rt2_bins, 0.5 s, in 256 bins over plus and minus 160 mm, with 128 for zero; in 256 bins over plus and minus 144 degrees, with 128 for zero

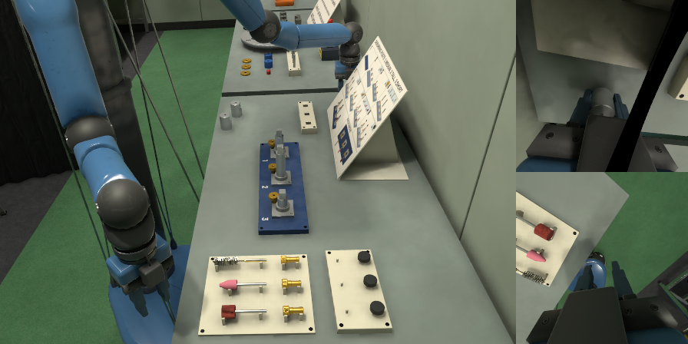R 444 -426 90, 0 0 -100, -26 -97 0, 36. L 397 637 32, 0 0 -100, -89 -46 0, 38. Base. Camera 893 -735 707, -45 68 -57, 85 52 -5

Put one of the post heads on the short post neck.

0 128 128 128 128 128 128 157 74 96 136 128 128 128 177 128 128 128
